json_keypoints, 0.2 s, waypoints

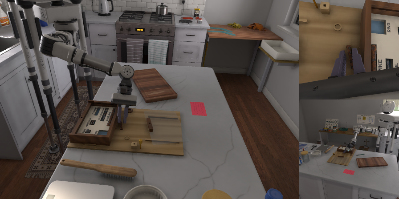R 884 -104 955, 41 -48 -77, -54 -81 22, 15. Base. Camera 1512 -570 1570, -59 60 -54, 70 71 3
{"arm": {"points": [834.3, -46.3, 1047.9, 893.3, -90.1, 951.4, 874.2, -118.6, 959.1]}, "base": [0.0, 0.0, 0.000]}

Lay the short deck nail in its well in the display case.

{"arm": {"points": [835.7, -47.9, 1038.0, 894.8, -91.4, 941.5, 875.6, -120.0, 949.1]}, "base": [-0.3, 0.2, 0.000]}
